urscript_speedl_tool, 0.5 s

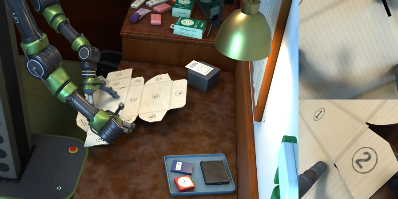R -55 1219 1428, 42 59 69, 77 17 -62, 61, tips 0 -40 145, 12 39 146, -12 38 147. L -143 1234 1545, 49 86 -16, -57 18 -81, 126, tips 0 76 146, 12 -74 146, -12 -75 147. Base. Camera 1955, 3 61 79, 100 -4 0

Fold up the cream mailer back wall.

speedl(in_tool([0.013, -0.027, 0.039, 0.04, 0.03, -0.18]), a=5) # right
rq_move(133) # right
set_thumb([0.000, 0.000, 0.000]) # right
set_index([0.000, -0.002, 0.000]) # right
set_middle([0.000, 0.000, 0.000]) # right
speedl(in_tool([0.000, 0.000, 0.003, -0.13, -0.24, -0.01]), a=5) # left
rq_move(16) # left
set_thumb([0.000, 0.000, 0.000]) # left
set_index([0.000, 0.000, 0.000]) # left
set_middle([0.000, 0.004, 0.002]) # left
set_base([0.000, 0.000, 0.000])
